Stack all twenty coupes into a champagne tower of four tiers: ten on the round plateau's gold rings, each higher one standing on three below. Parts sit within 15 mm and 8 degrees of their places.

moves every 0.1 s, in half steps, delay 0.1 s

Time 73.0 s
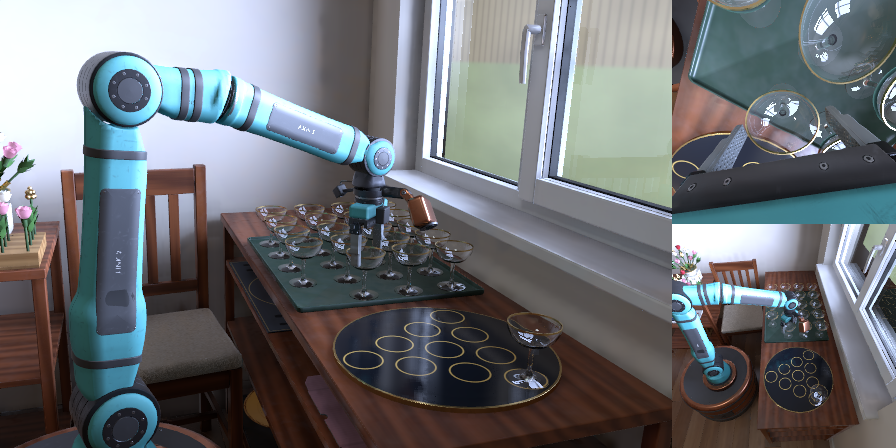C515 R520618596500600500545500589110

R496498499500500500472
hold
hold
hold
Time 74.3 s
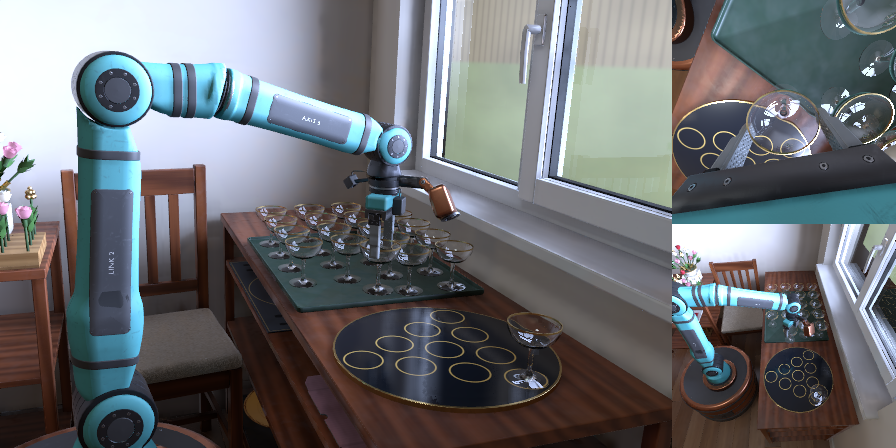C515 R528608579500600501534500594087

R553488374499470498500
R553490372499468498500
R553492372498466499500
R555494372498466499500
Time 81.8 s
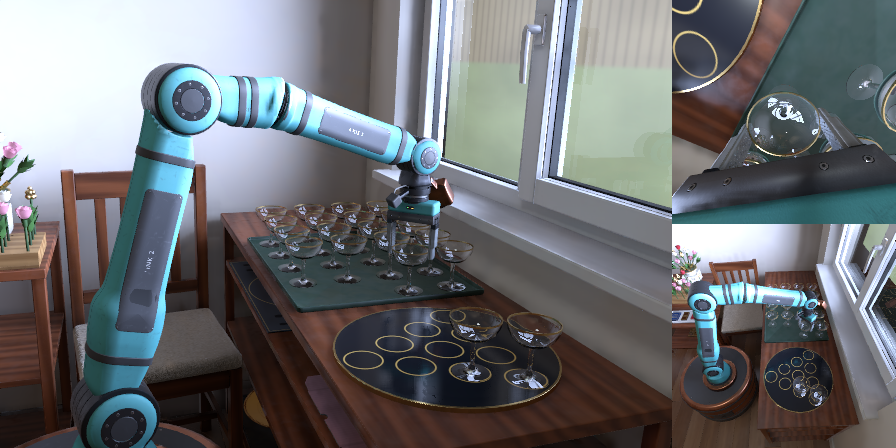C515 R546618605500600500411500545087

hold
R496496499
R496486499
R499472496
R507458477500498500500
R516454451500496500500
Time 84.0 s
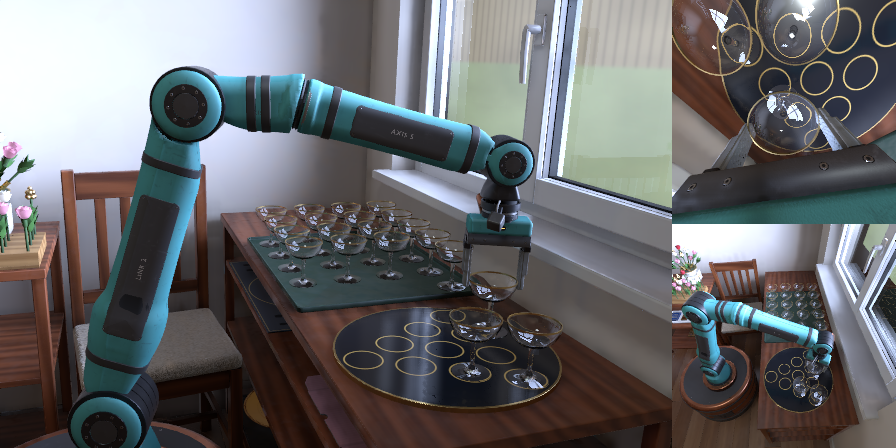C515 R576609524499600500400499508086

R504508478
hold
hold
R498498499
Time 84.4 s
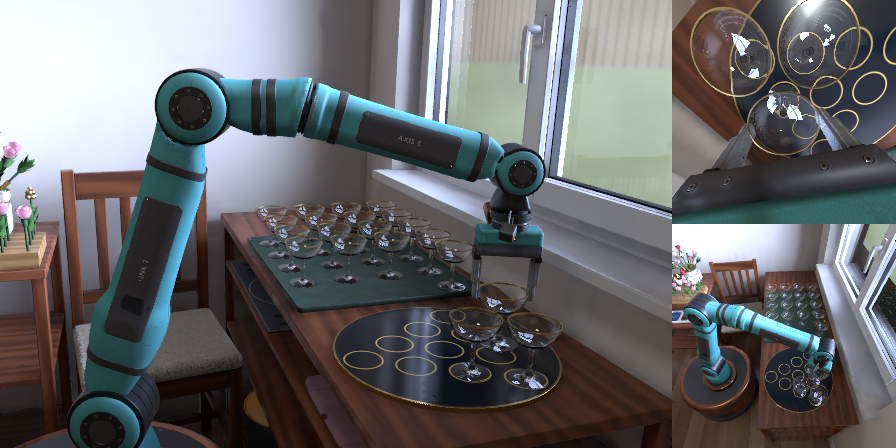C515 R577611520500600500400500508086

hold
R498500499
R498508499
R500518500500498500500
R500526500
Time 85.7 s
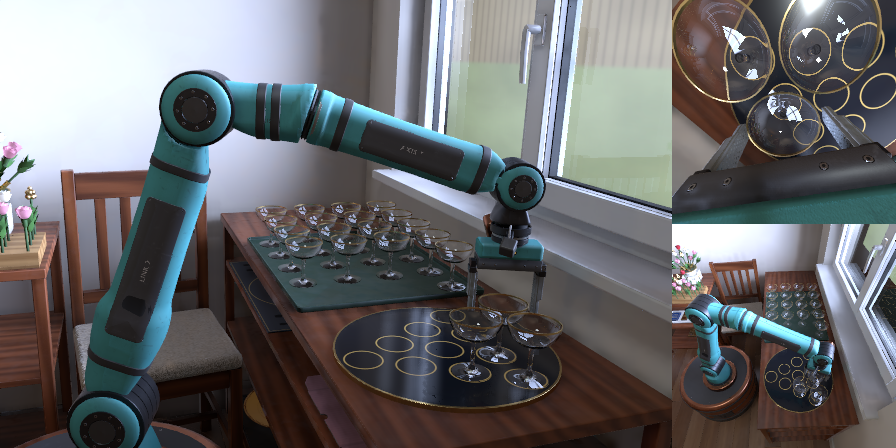C515 R577617520499600500400499507102

R496494499
R498486499
R498474499
R499450504
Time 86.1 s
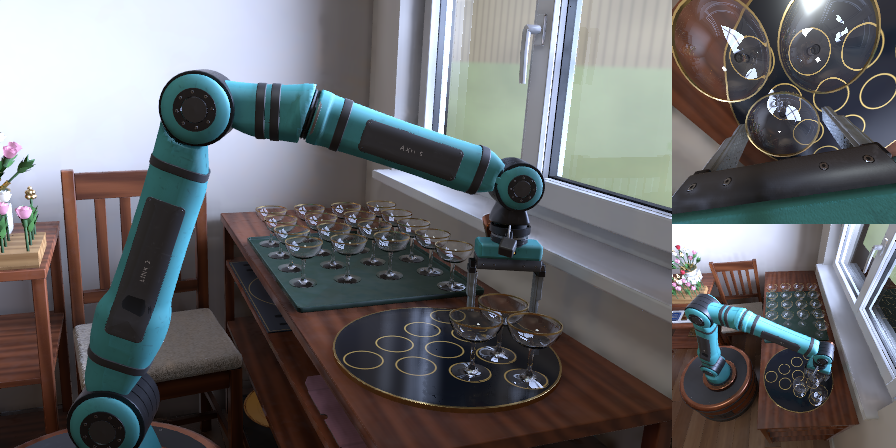C515 R577616520500600500400500507102

R496434513500498500500
R496428536500490500500
R495436563500482500500
R495456592500472500500
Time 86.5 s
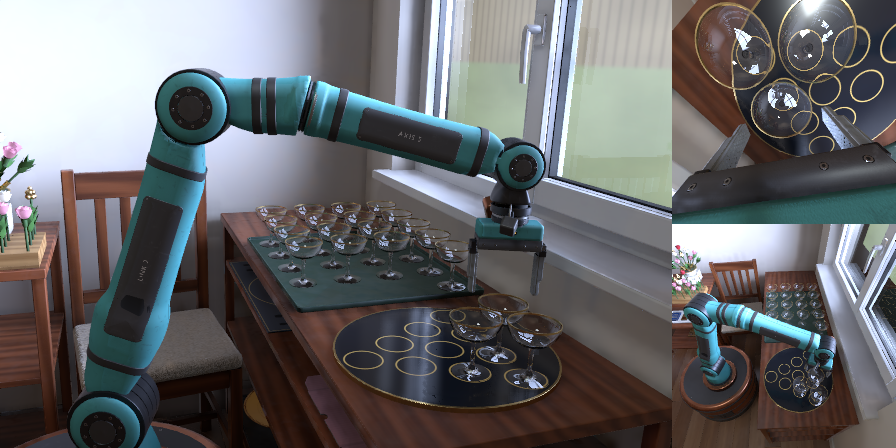C515 R577605524500600500400500504102

R493472610500466500509
R492484616500460500500
R492490614502458501500
R492492608502458501500
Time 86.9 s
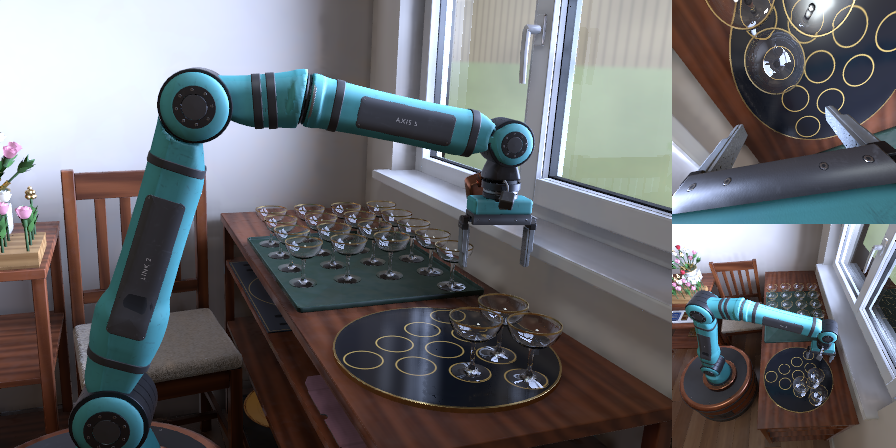C515 R576601543500600499402500482110

R493494604502458501500
R494492600500458500500
R493490598502458501500
R493490598502458501500
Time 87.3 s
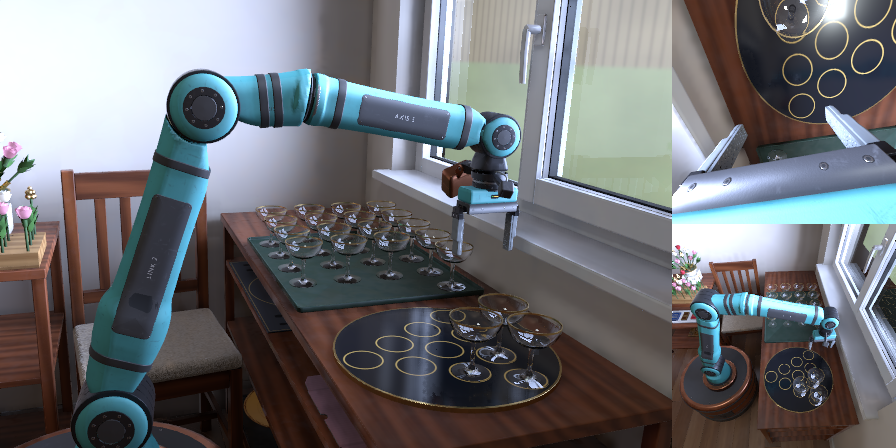C515 R575600562500600499410499457110

R493492598502458501500
R494492600501458498500
R494494602501458498500
R493494606502458501500
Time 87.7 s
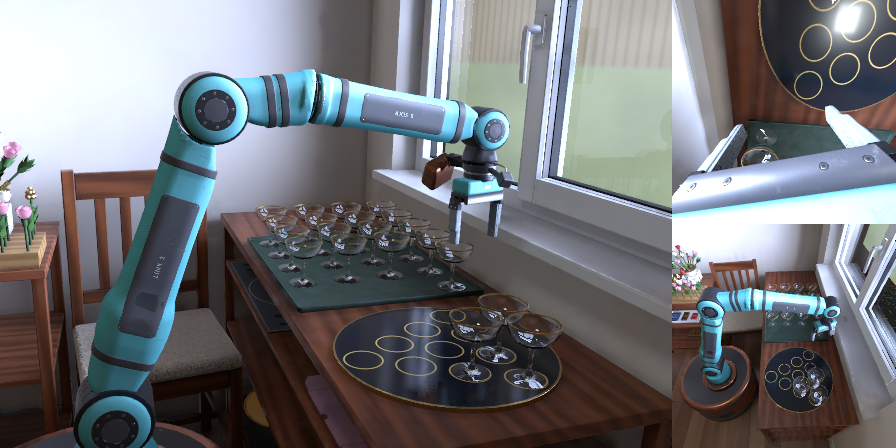C515 R575599580500600499424499435110

R492498610502458501500
R492508614502460501500
R492516616500462500500
R492528602500470500500
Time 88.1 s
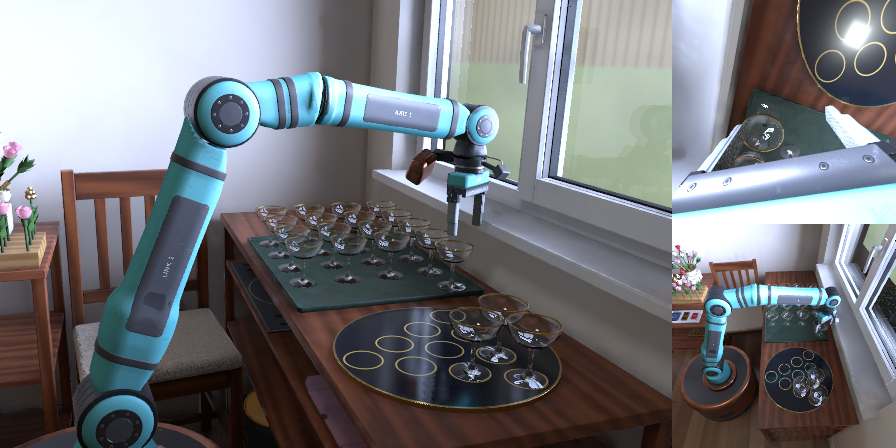C515 R573599600500600500443500418110

R494540579500478500500
R495540546502486501500
R498532522
R498516506
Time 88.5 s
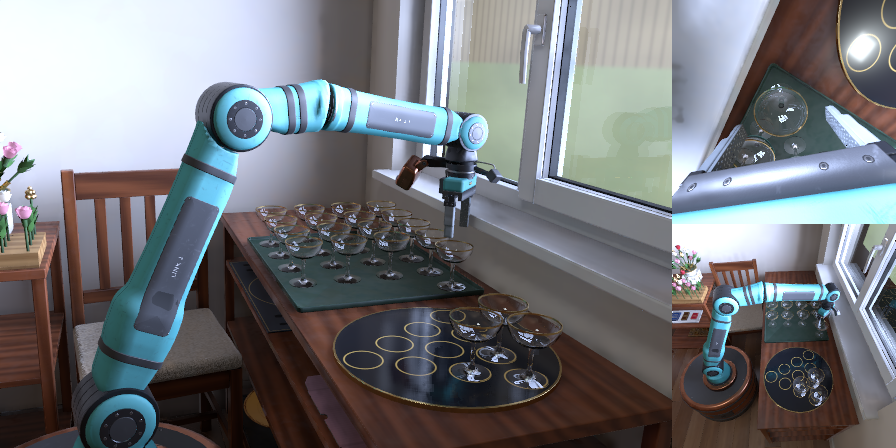C515 R573606613500600499454499411110

hold
R496498499
hold
hold
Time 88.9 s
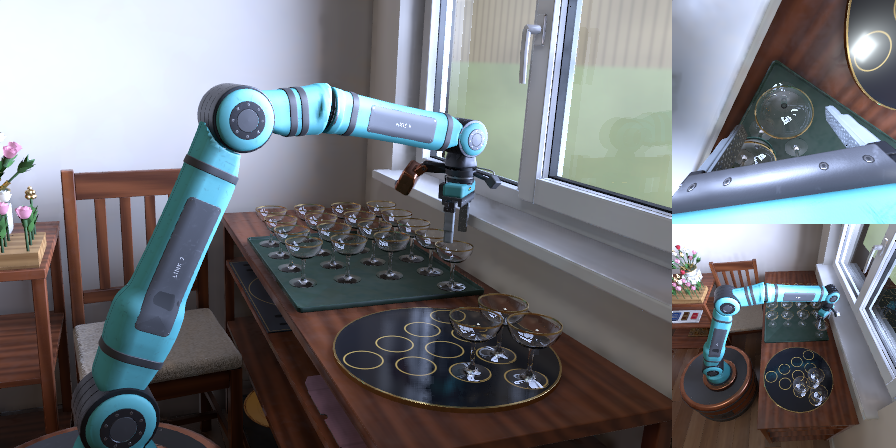C515 R573608614499600500455500411110

R499510498
R499526498
R499540498
R498542499
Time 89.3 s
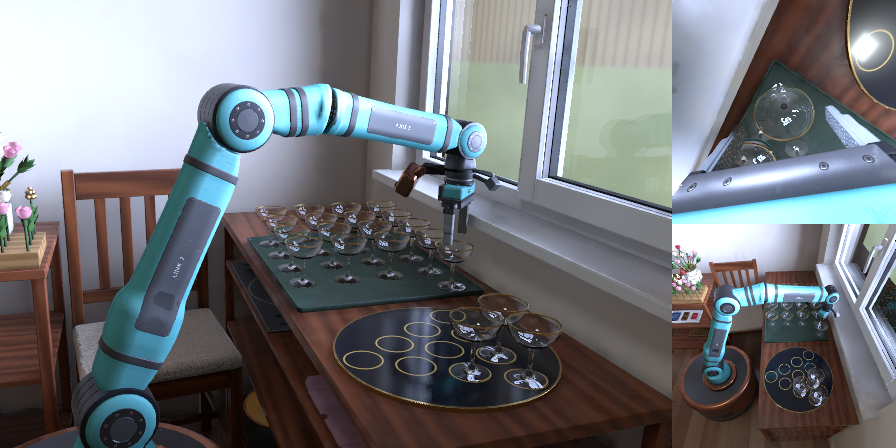C515 R573611614499600500455500411110

R498532499501500498500
R498520499
R496508499
hold
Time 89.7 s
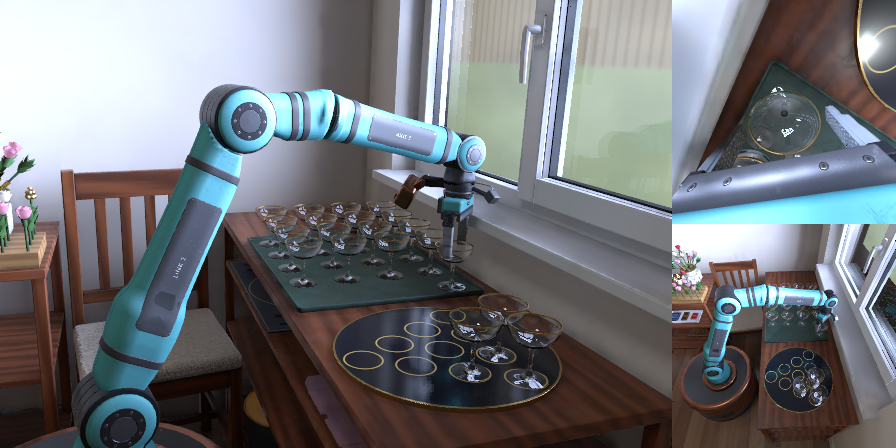C515 R573617614500600500455500411110

hold
R499496498500500500472
hold
hold
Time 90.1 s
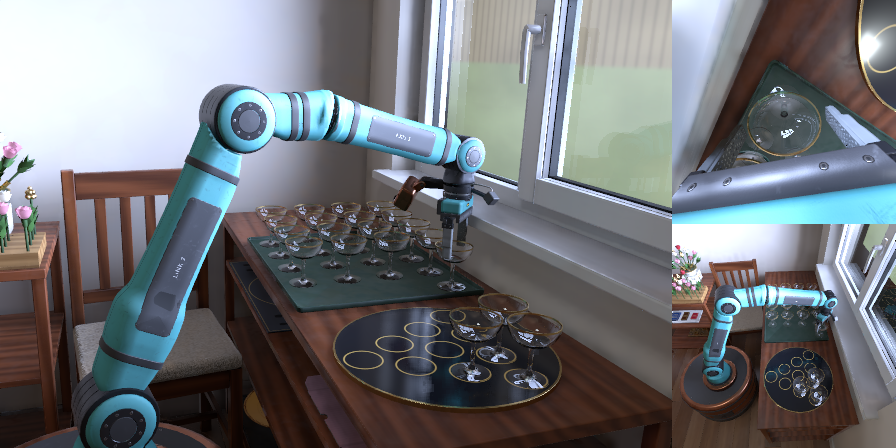C515 R573618614500600500455500411110

hold
R498496499
R498488499
R497476497
R492458485500502500500
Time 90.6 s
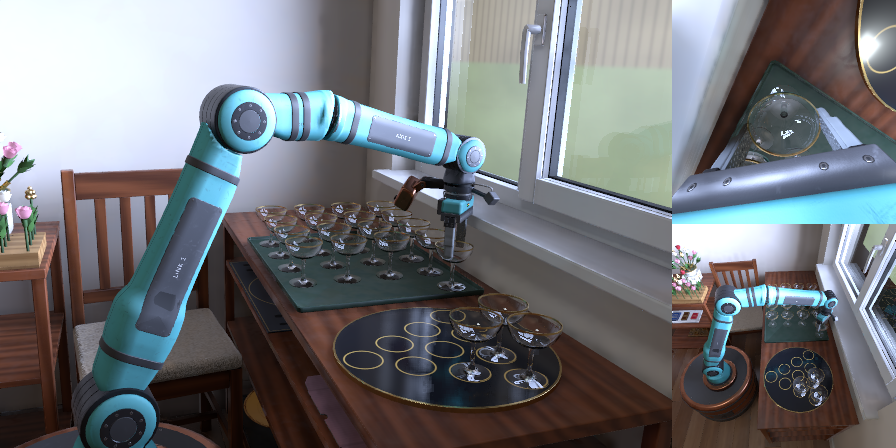C515 R573617614500600500455500411087

R485446466
R472444438500506500500
R463452412500510500500
R458466392500514500500
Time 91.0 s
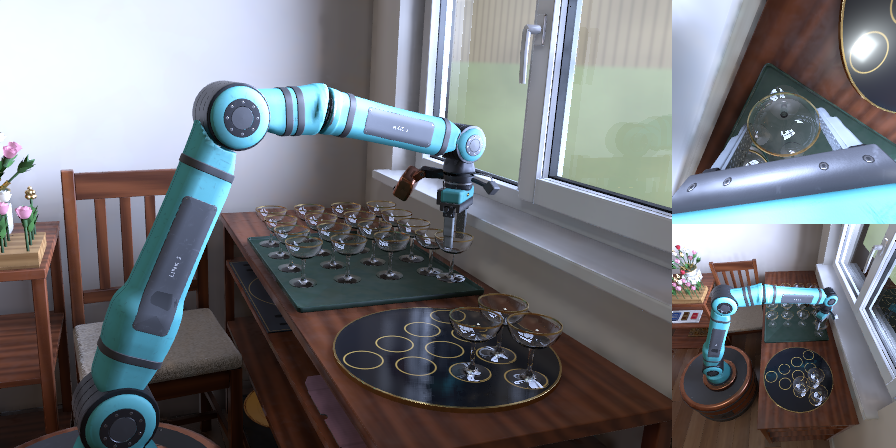C515 R570609607500600500453500412087

R459476382500514500500
R459486380498516499500
R462488379498516499500
R464492377498518499500
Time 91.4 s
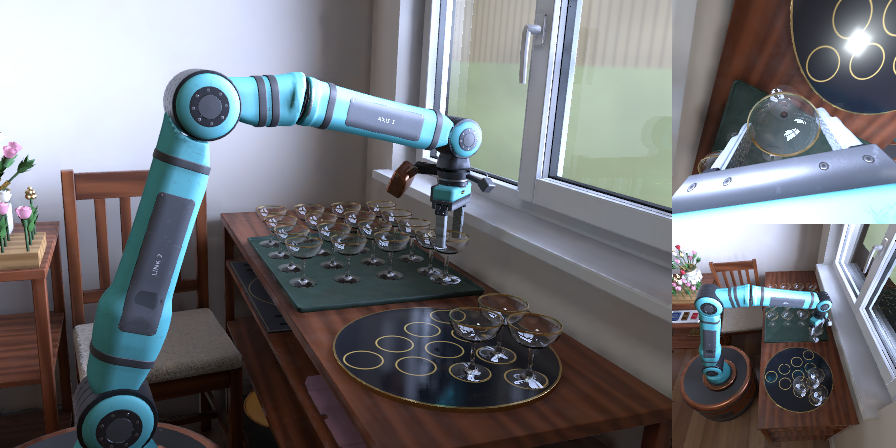C515 R563605587500600500445500416087

R467496374500518500500
R471498375500520500500
R474500374500520500500
R477500375498518499500
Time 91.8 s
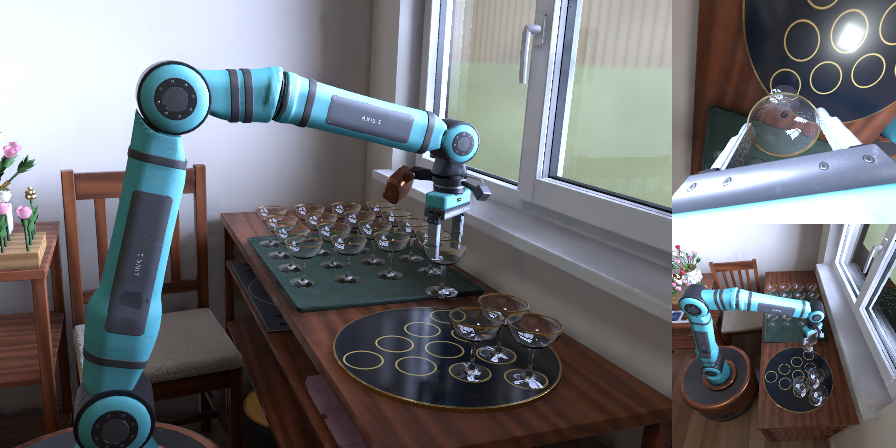C515 R558605564500600500436500423087

R480504374498516499500
R484504375498516499500
R486508375500516500500
R490512389500512500500
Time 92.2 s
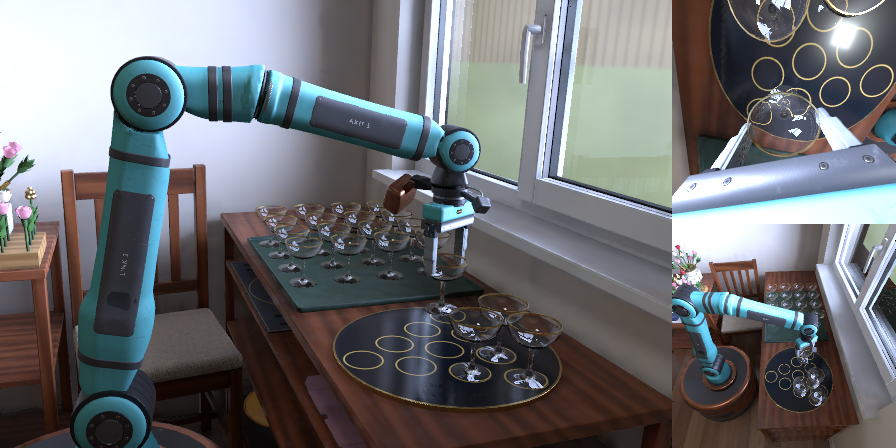C515 R555606542500600500428500430087

R493514407500510500500
R496514434
R497514460
R497510482
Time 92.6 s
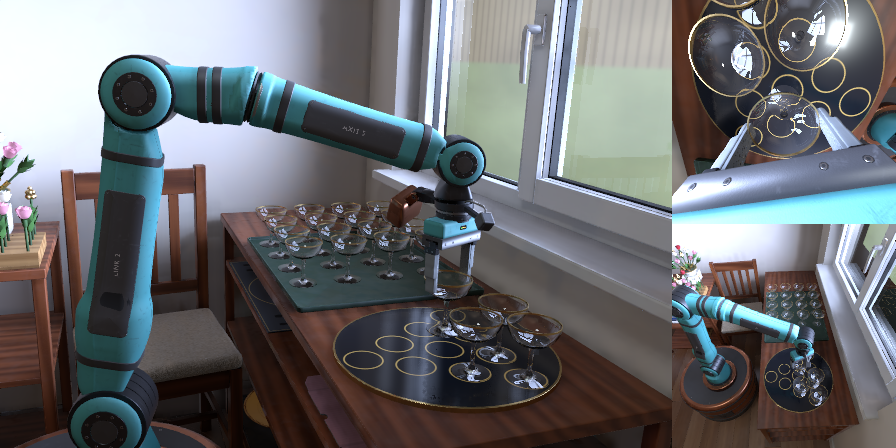C515 R554609527500600501424500434087

hold
hold
hold
R499508498
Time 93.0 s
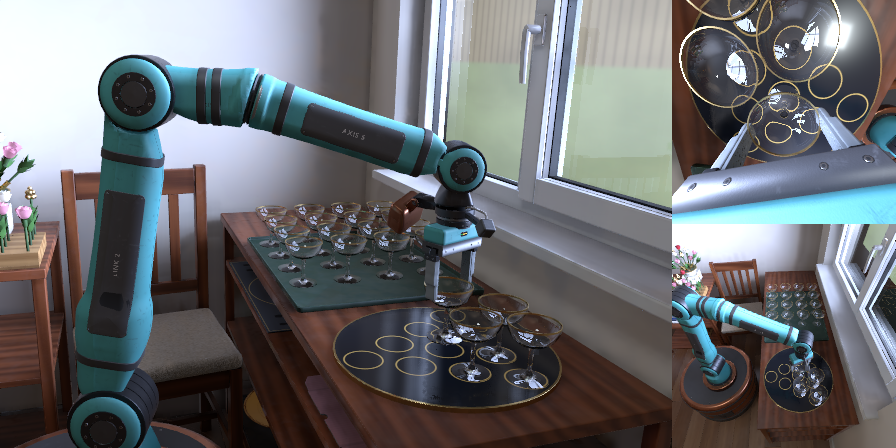C515 R554611525500600500424500434087

R499520498
R501528498
R500524500
R498516499
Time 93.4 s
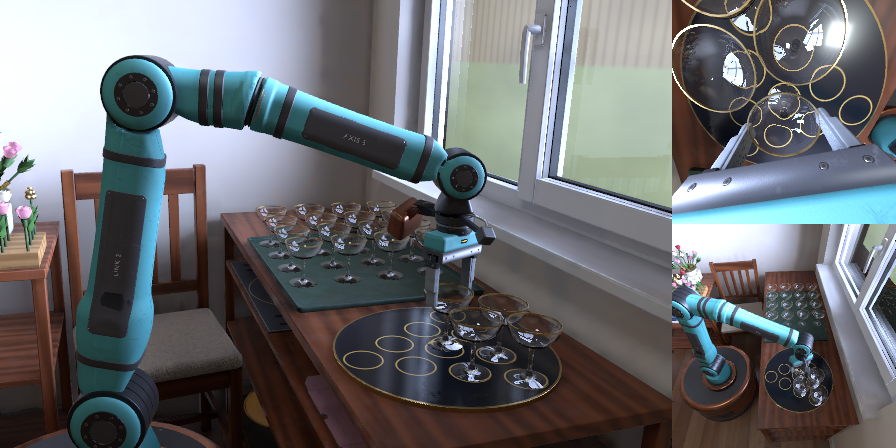C515 R554615525500600500424500434087

R496510499
hold
R498500499500500500515
hold
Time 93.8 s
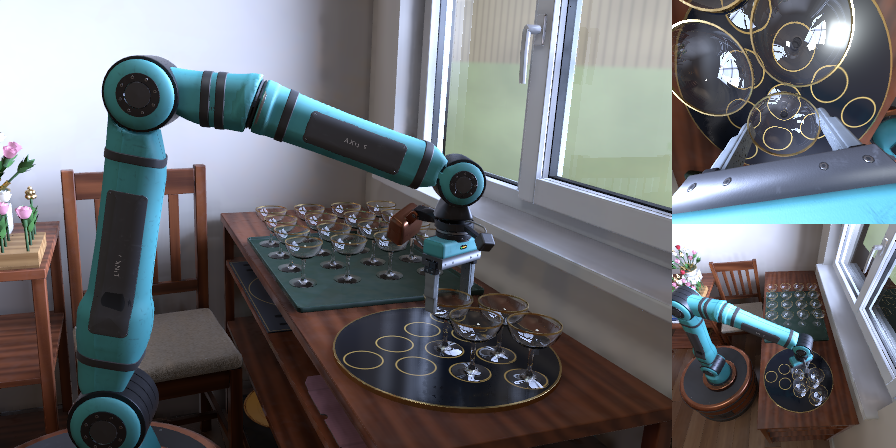C515 R554617525500600500424500434090

hold
hold
R498494499
R498486499
R498472499
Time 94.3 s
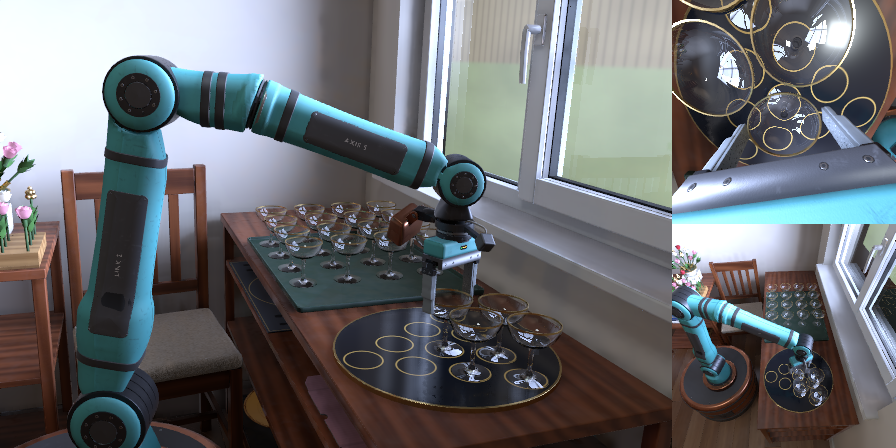C515 R554617525500600500424500434102

R495446505500502500500
R488424511500504500500
R472412532500508500500
R456418552500514500500
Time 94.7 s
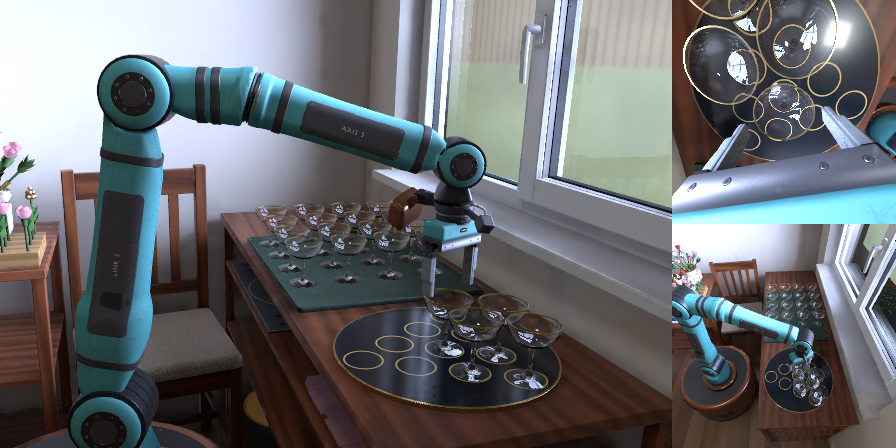C515 R553607526500600500423500436102

R437434576500522500500
R426454591500530500509
R419474602500536500500
R416488605500538500500
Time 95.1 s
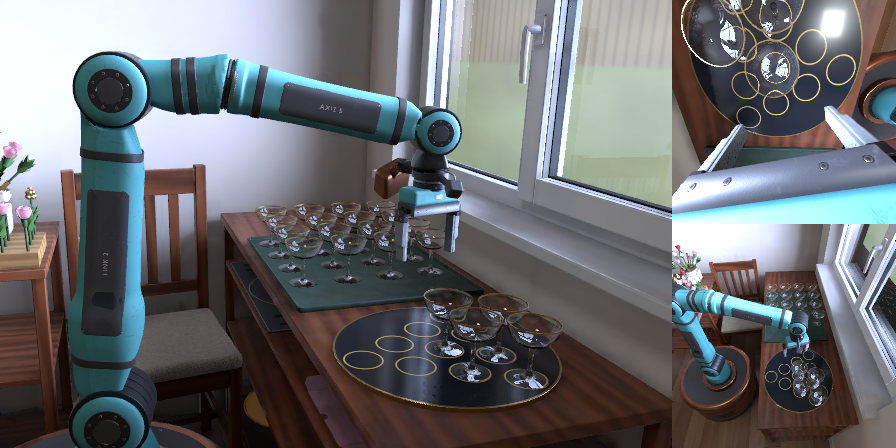C515 R540596542500600499413500450110

R414500604502542501500
R417508603502544501500
R417512601502544501500
R420512600502544501500
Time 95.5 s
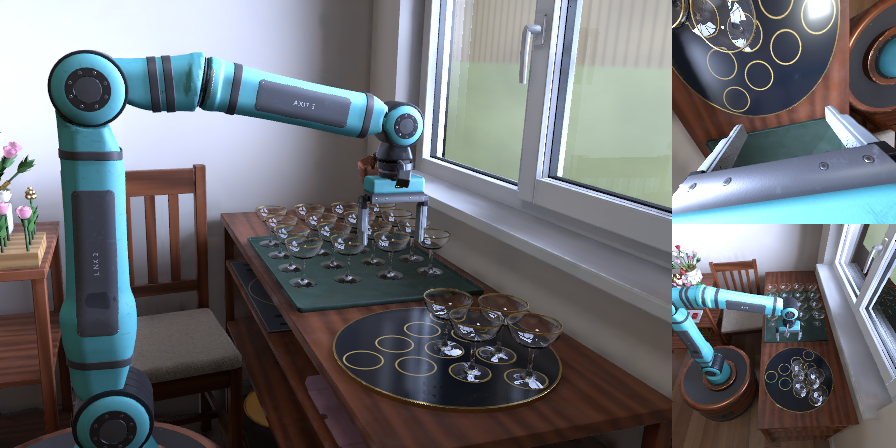C515 R526597561500600499403500475110

R420512600502544501500
R420512598502544501500
R420514600502544501500
R417514601502544501500
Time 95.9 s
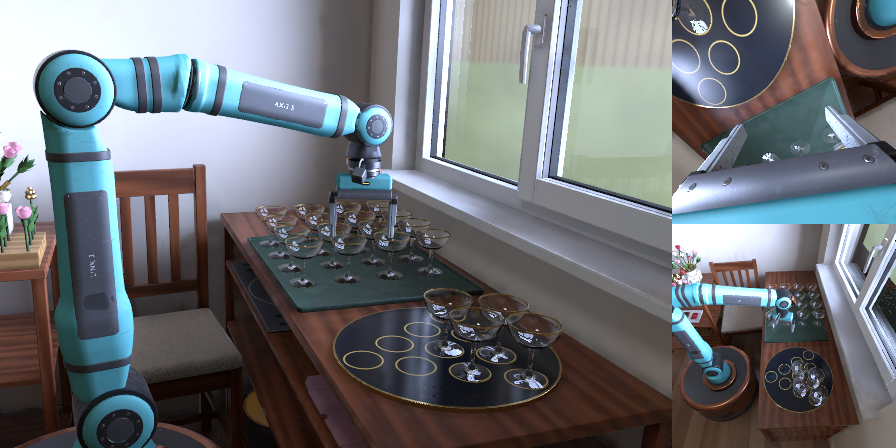C515 R512599578500600499400500502110

R417516603502544501500
R416516605502542501500
R416518605502540501500
R417520603502536501500
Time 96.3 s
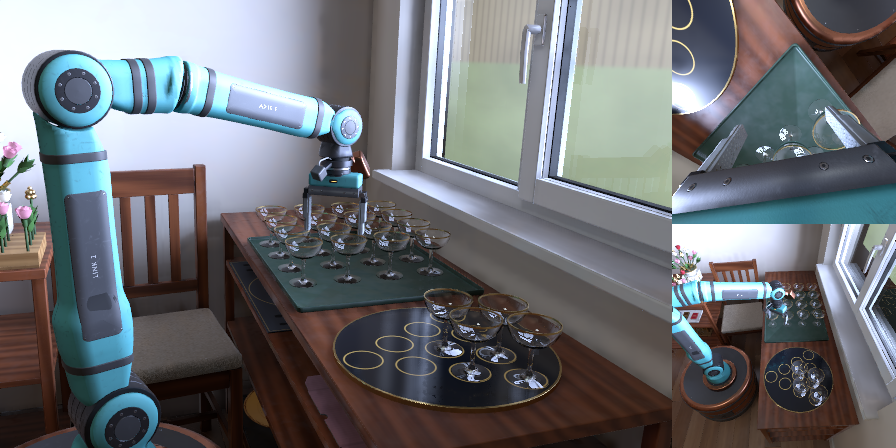C515 R497602597500600499404500528110

R423522595502530501500
R433522581502524501500
R452522557502516501500
R469520535500510500500
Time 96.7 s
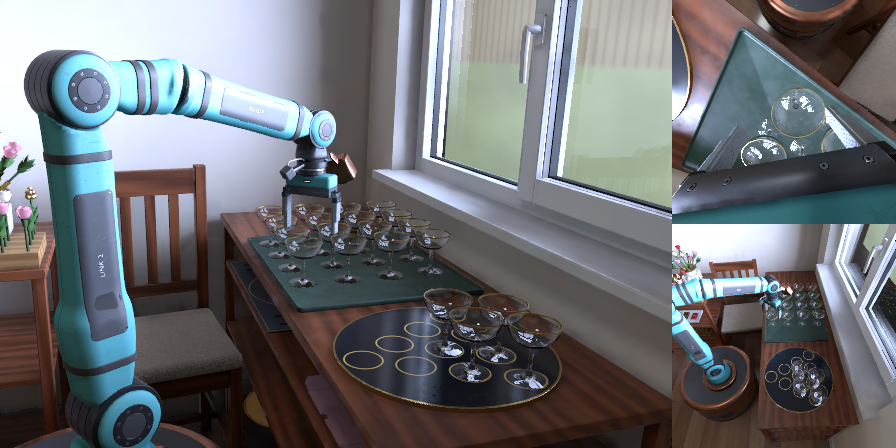C515 R485606612500600500410500543110

R485512516
hold
R498500501
hold
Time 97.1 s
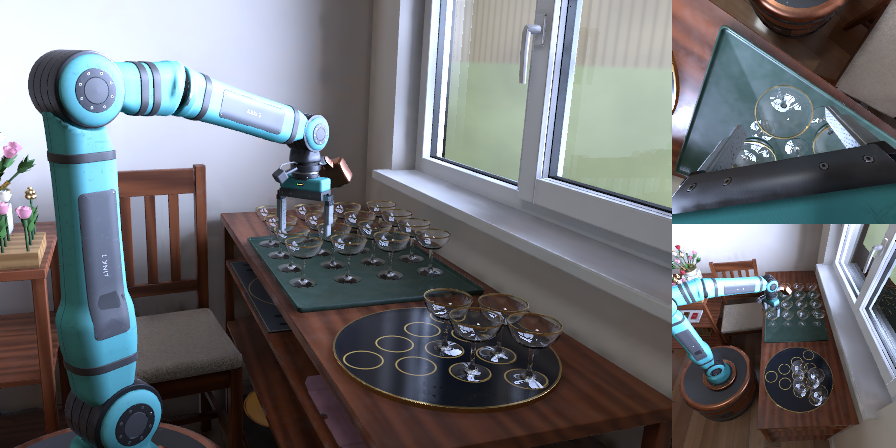C515 R483608614500600499411500545110

hold
R499512498
R499526498
R499540498
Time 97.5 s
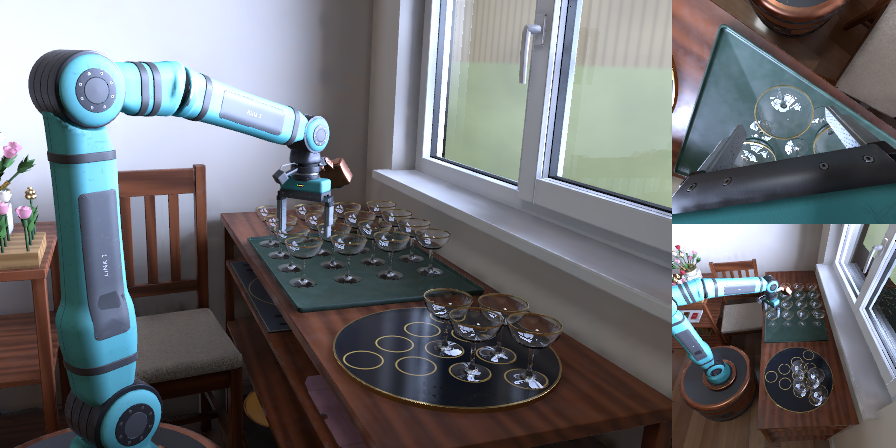C515 R484609614500600500411500545110

R496542499
R496534499
R496524499
hold
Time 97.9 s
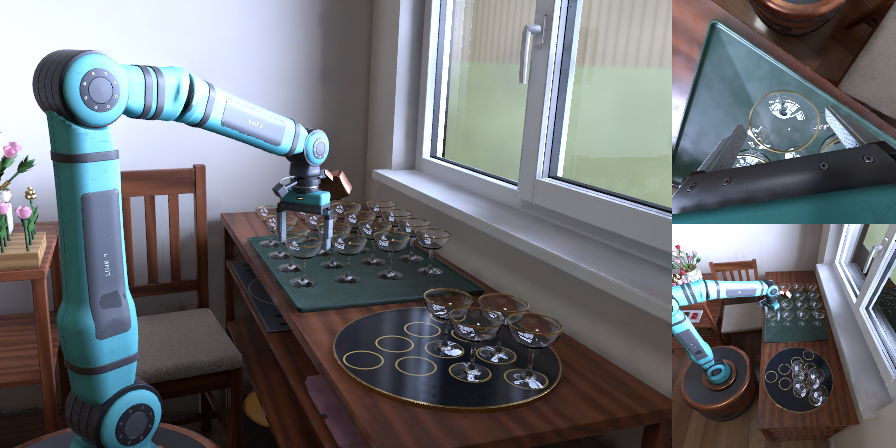C515 R483617614500600499411500545110

hold
R499498498
R499498498502500501472
hold
hold
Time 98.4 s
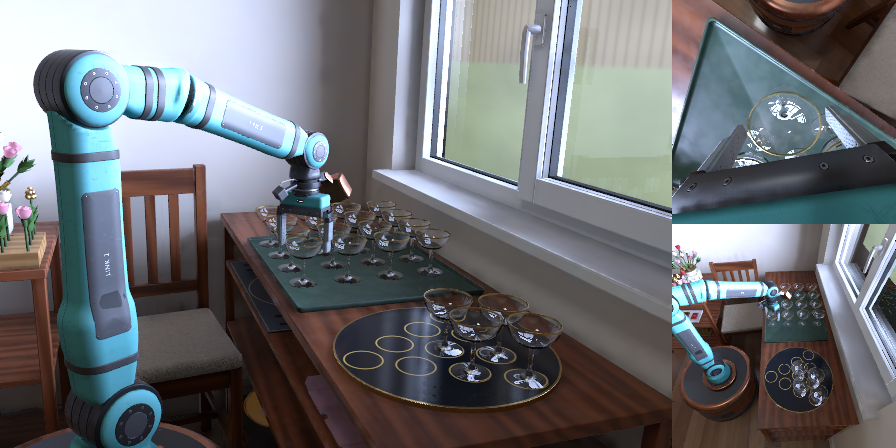C515 R484618614499600500411499545098

hold
R498492499
R498480499
R498466485501502498500
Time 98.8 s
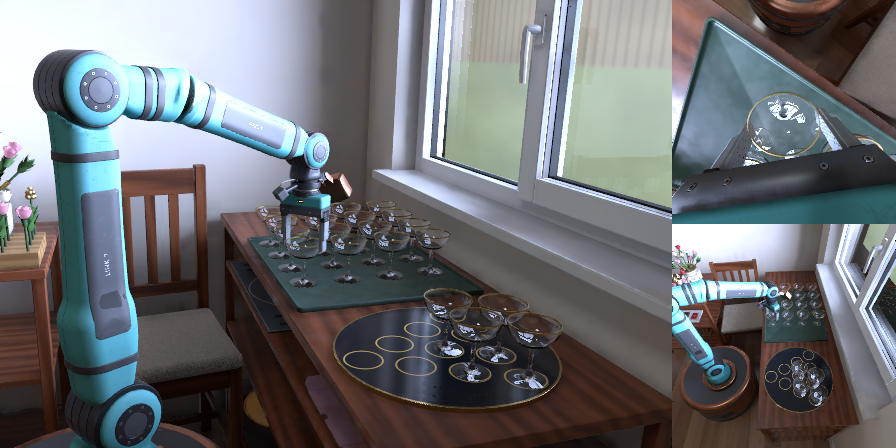C515 R484617614499600500411499545087

R501456461501504498500
R506454429501508498500
R512458399500512500500
R518466380500516500500
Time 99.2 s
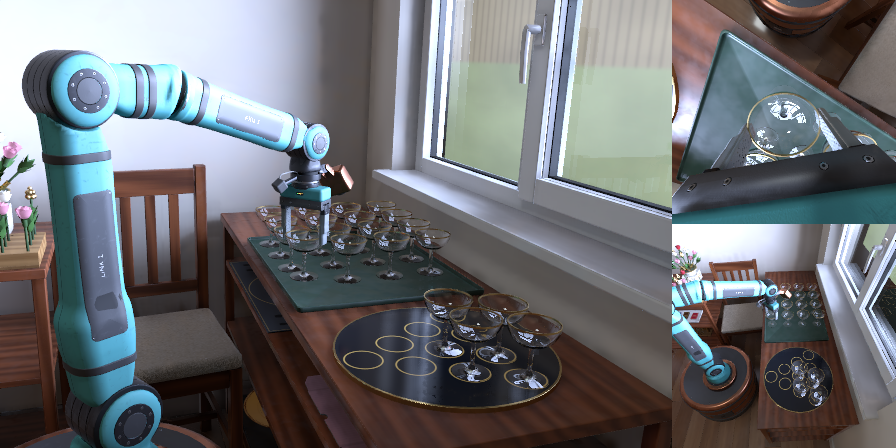C515 R484610606500600501412500548087

R523472369498518499500
R527476368498520499500
R533480368498520499500
R539482370498522499500
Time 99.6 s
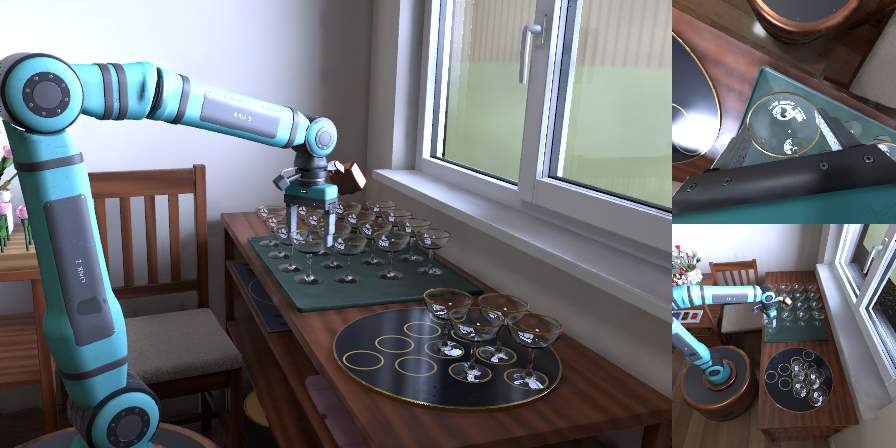C515 R489606584499600501418499557087

R545484371498522499500
R549486373498524499500
R555488374498524499500
R558488377498524499500
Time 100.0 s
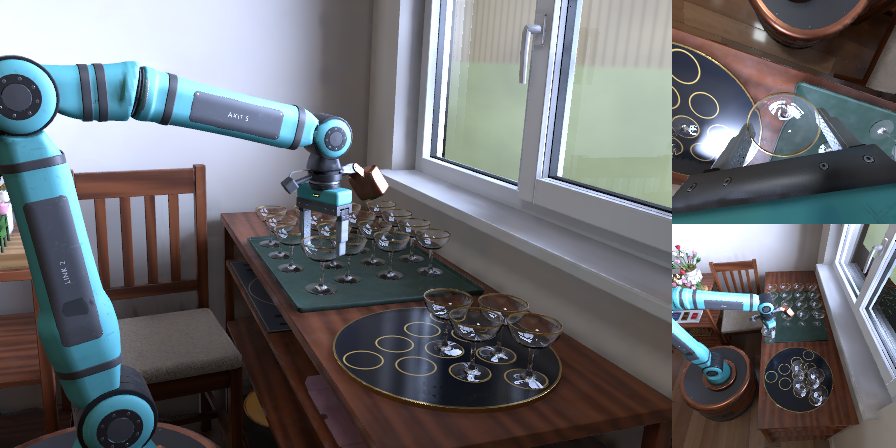C515 R497603561499600501427498568087

R564488379496524499500
R569490382496524499500
R575492384498524499500
R580494388498524499500
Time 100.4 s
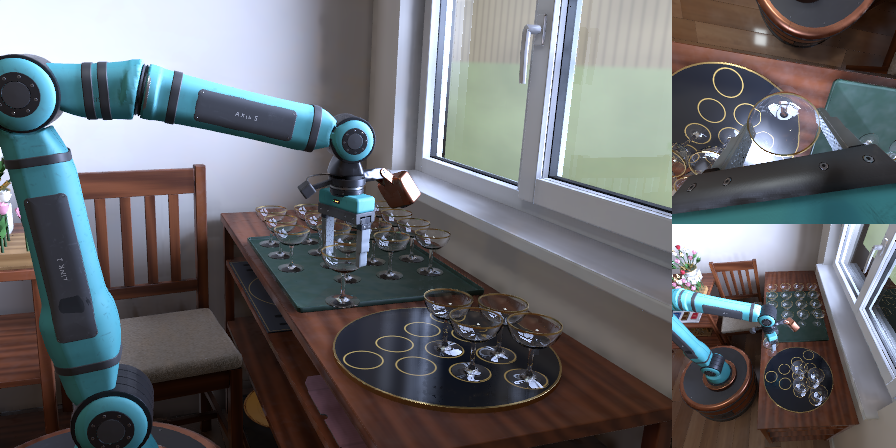C515 R507602542499600501437499577087

R583496391498522499500
R586502396498520499500
R589510399498518499500
R587522408498516499500
